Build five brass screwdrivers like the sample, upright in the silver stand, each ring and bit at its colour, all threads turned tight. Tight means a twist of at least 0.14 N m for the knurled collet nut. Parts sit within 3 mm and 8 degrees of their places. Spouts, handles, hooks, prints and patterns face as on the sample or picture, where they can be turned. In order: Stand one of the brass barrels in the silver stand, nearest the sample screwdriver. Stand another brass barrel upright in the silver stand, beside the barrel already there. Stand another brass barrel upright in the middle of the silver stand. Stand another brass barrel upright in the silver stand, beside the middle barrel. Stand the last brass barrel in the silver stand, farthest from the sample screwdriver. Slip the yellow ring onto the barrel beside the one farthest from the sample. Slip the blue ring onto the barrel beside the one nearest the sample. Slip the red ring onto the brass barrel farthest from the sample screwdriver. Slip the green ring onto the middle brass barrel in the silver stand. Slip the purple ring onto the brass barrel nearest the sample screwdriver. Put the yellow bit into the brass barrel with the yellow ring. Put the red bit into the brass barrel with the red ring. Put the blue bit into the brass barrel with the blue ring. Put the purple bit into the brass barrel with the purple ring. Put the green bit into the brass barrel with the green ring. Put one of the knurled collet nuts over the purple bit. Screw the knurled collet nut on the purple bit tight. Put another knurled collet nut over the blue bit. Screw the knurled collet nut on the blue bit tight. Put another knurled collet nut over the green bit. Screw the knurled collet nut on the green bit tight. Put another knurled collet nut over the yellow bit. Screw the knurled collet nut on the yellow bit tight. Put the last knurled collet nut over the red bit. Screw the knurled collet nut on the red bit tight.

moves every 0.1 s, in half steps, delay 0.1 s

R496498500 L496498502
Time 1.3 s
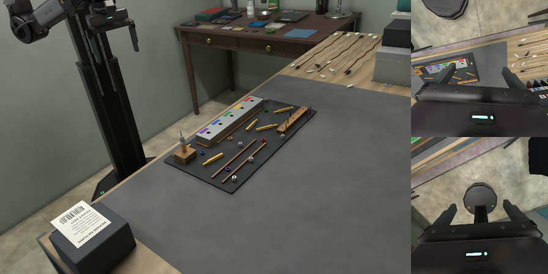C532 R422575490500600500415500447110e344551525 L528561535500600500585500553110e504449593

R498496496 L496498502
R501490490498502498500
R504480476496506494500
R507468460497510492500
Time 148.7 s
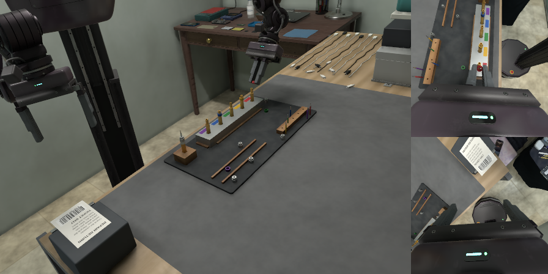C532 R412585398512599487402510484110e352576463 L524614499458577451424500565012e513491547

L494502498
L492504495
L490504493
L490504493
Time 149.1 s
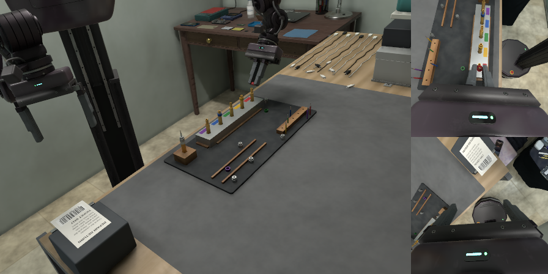C532 R412585398512599487402510484110e352576463 L523615498458577451424500565012e513491546

L494504494
L496504496
L496504498
L496504500
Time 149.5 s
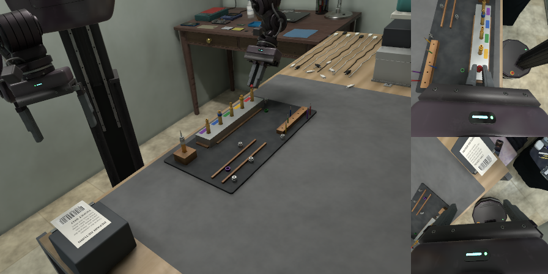C532 R412585398512599487402510484110e352576463 L523617497458577451424500565012e514492546

L496504502500500498500
L496502502502500496500
L496500498508500493500
L494500496513500489500
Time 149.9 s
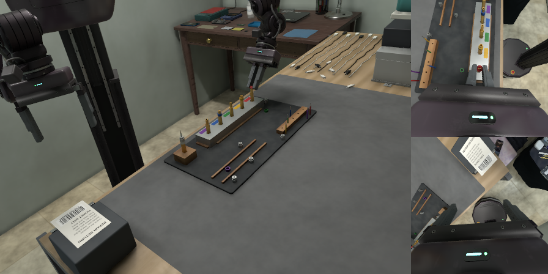C532 R412585398512599487402510484110e352576463 L522618497459578453424500565012e514493546

L492500495515500487500
L494500498517500487500
L492500495517500485500
L490500493519500483500
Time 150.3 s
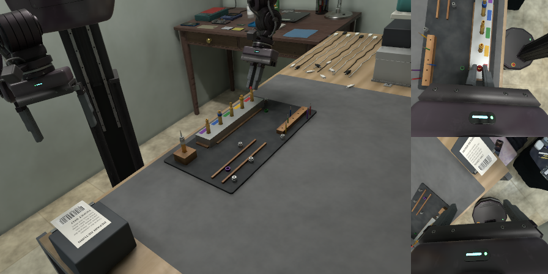C532 R412585398512599487402510484110e352576463 L522618496468587463424500565012e513489546

L490500493521500481500
L490500493523502479500
L490502493525502478500
L490502493525500478500
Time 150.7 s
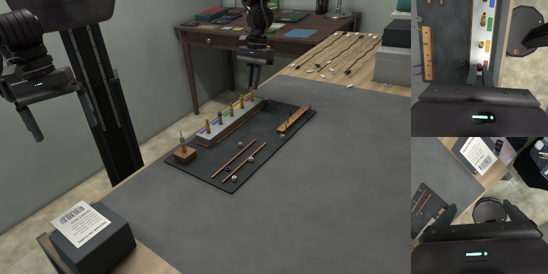C532 R412585398512599487402509484110e352576463 L522618496483597480424500566012e512487546

L490502493523500479500
L490504493521500483500
L492504494515500487500
L494506498506500494500
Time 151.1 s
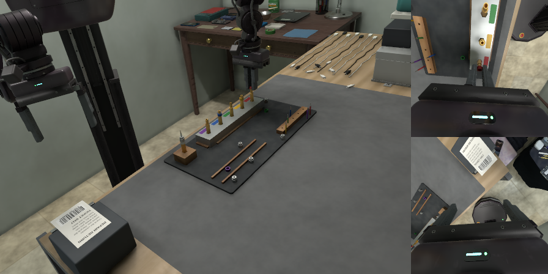C532 R412585398512599487402510484110e352576463 L522618496499600499424500565012e514489544

L496510500
L498514502
L498518502
L500500502500500500500
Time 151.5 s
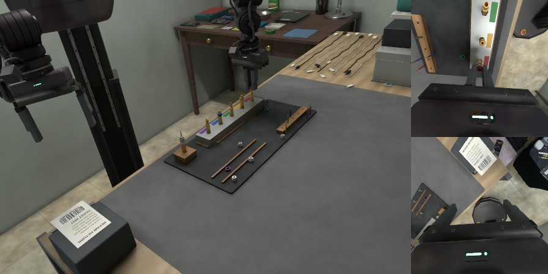C532 R412585398512598487402510484110e352576463 L522618496501600500424501565012e515490543

hold
L498500500
hold
hold
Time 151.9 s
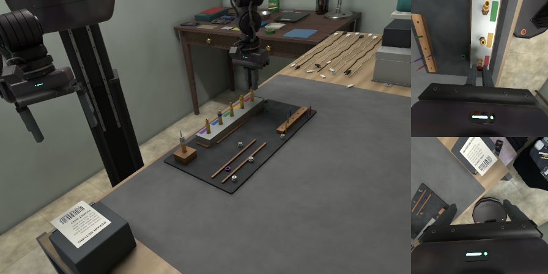C532 R412585398512599487402509484110e352576463 L522618496501600501424500566012e514490543

hold
hold
L498496502498500502500
L498492502496500504500
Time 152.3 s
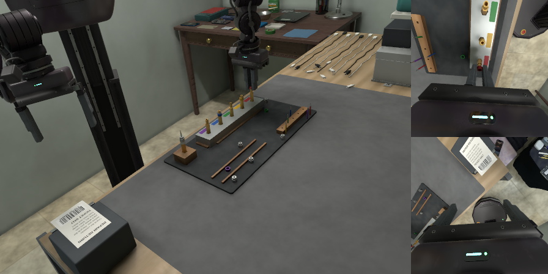C532 R412585398512599487402510484110e352576463 L522618496501600500424500565012e514490543

L498490504489500511500
L500492504481500517500
L502494504477500519500
L502496504475500520500
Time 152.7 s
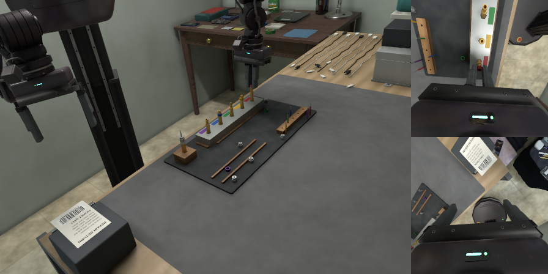C532 R412585398512599487402510484110e352576463 L523616497489599488424500565012e512486546

L502496506475500522500
L500496506475500522500
L502496506475500520500
L504494506477500519500
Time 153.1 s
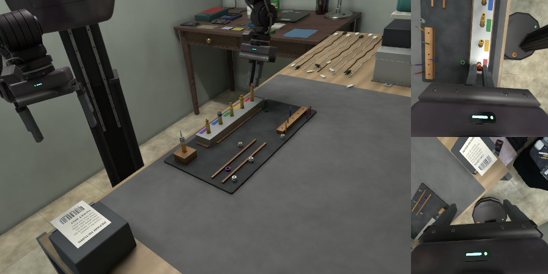C532 R412585398512599487402510484110e352576463 L523616498474592471425500566012e512485547

L503494508477498521500
L503494508477498521500
L503494510481500515500
L503494510487500511500
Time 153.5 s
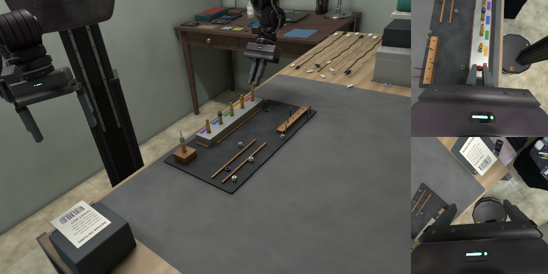C532 R412585398512599487402510484110e352576463 L524615498460580454424500565012e513489546

L503494510494500506500
hold
hold
hold
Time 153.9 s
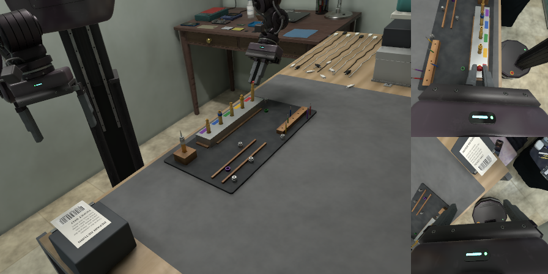C532 R412585398512599487402510484110e352576463 L524615499457576451425500566012e513491546

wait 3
L500498504
L500502504
L498504502504498498500
L496506500
L496510500
